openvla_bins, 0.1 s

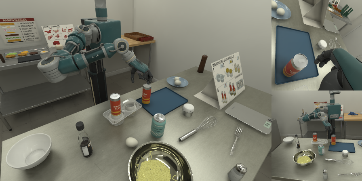R 27 -53 769, -3 84 55, 100 3 1, 69, tips 15 5 124, 24 88 126, 6 89 126, -10 40 66, -21 39 59. Base. Camera 568, 3 -84 -55

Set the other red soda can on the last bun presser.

139 125 138 128 128 128 183 128 128 128 128 128 128 128 128 128 128 128 128 128 128 128 128 128 128
